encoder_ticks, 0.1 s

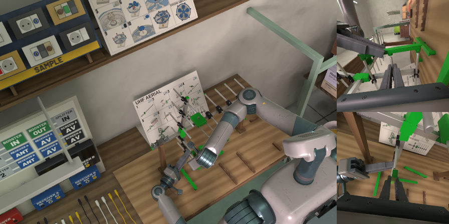R joints 90 -8 -102 105 62 -100 -69, 522 130 172, 51 -15 -85, 1 -98 18, 14. L joints 8 16 1 93 112 -68 -168, 590 131 145, 35 -92 17, 1 -18 -98, 7. Torso joints 752. Base. Camera -243 660 1666, 57 -30 -77, -53 -85 -6
3069,1957,892,3247,2755,909,1260,14,2143,2231,2059,3110,3322,1274,136,7,752,0,0,2048

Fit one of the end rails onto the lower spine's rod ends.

3068,1954,890,3242,2749,911,1260,0,2141,2232,2058,3109,3320,1273,136,0,752,0,0,2048
